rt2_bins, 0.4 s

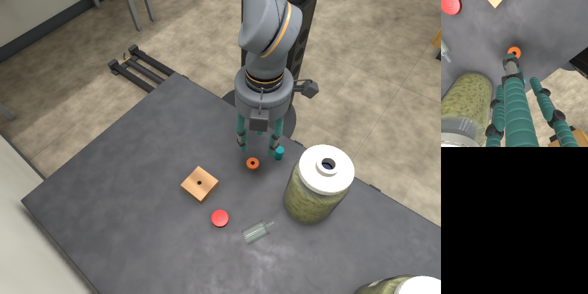R 474 322 132, 0 0 -100, -1 -100 0, 54. Camera 772 501 675, -37 -37 -85, -64 77 -6

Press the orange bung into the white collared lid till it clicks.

0 128 122 78 128 128 128 147
